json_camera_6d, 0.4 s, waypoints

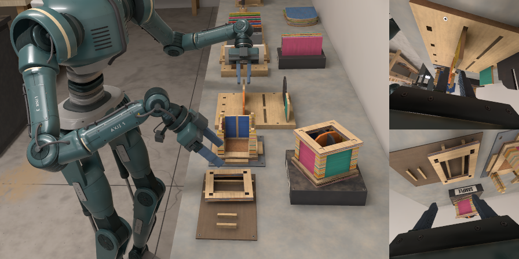R 61 58 1126, 73 60 33, 4 -52 86, 82. L 181 -181 1602, -3 97 -24, 99 0 -12, 24. Base. Camera 758, -6 -86 -51
{"right": {"position": [0.061, 0.058, 1.126], "rotation": [-0.681, 0.611, 0.403, 0.042, -0.517, 0.855], "gripper": 0.082}, "left": {"position": [0.181, -0.181, 1.602], "rotation": [0.114, 0.242, 0.964, 0.993, -0.003, -0.117], "gripper": 0.024}, "base": [0.000, 0.000, 0.000]}

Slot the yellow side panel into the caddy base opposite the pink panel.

{"right": {"position": [0.061, 0.057, 1.125], "rotation": [-0.681, 0.608, 0.408, 0.051, -0.517, 0.855], "gripper": 0.082}, "left": {"position": [0.183, -0.159, 1.616], "rotation": [0.108, 0.243, 0.964, 0.994, -0.002, -0.111], "gripper": 0.024}, "base": [0.000, 0.000, 0.000]}
